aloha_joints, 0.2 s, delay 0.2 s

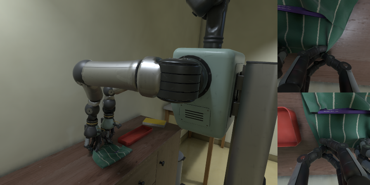R joints 85 7 -113 63 -67 7 55, 599 -59 840, -1 0 -100, -6 100 1, 0, tips 0 -3 142, 23 -3 142, 0 12 148, -23 -3 143. L joints 90 6 -124 66 -57 13 68, 605 63 832, 1 -1 -100, -6 100 -1, 0, tips 0 4 142, 23 0 143, 0 -12 147, -23 1 143. Torso joints 783. Base. Camera -110 682 1359, 55 -81 -21, -82 -57 5
[1.574, 0.098, -2.172, 1.154, -0.998, 0.221, 1.184, 0.00, 0.000, 0.004, 0.142, 0.023, 0.000, 0.143, 0.000, -0.012, 0.147, -0.023, 0.001, 0.143, 1.491, 0.128, -1.965, 1.102, -1.173, 0.116, 0.952, 0.00, 0.000, -0.003, 0.142, 0.023, -0.003, 0.142, 0.000, 0.012, 0.148, -0.023, -0.003, 0.143, 0.783, 0.000, 0.000, 0.000]

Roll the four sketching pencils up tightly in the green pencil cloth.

[1.599, 0.112, -2.155, 1.192, -1.019, 0.221, 1.196, 0.00, 0.000, -0.008, 0.136, 0.023, 0.002, 0.143, 0.000, 0.002, 0.142, -0.023, 0.001, 0.143, 1.503, 0.135, -1.956, 1.121, -1.186, 0.115, 0.960, 0.00, 0.000, 0.009, 0.136, 0.023, -0.002, 0.143, 0.000, -0.003, 0.142, -0.023, -0.003, 0.142, 0.783, 0.000, 0.000, 0.000]
